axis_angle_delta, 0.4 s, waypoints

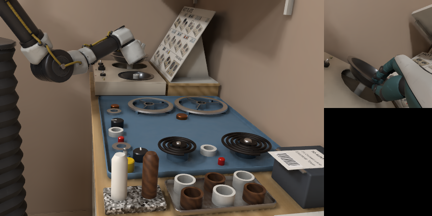R 649 -130 106, 53 48 -70, 57 41 71, 0, tips 15 40 124, 24 52 126, 7 54 125, -10 43 56, -22 42 51. Base. Camera -422 -1060 369, 78 54 -32, 59 -81 6

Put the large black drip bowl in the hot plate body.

position: 0.1 -0.1 -1.2; rotation: 0.29 -0.57 -0.77 0.6; thumb: 0.4 1.6 -0.6; index: -0.3 -1.1 -0.5; middle: -0.1 -0.9 -0.5; ring: 0.0 0.0 0.0; little: 0.0 0.0 0.0
base: 0.0 0.0 0.0
